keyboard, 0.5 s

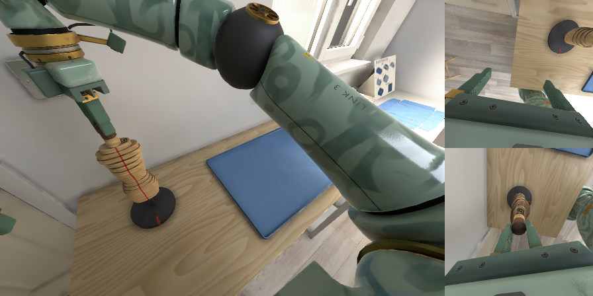R -245 169 257, -1 100 1, 83 1 -55, 28. L -364 220 55, 0 100 0, 88 0 47, 110. Base. Head -28 42. Camera 518, 0 67 74, 100 0 0

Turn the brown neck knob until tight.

R> e36 x6
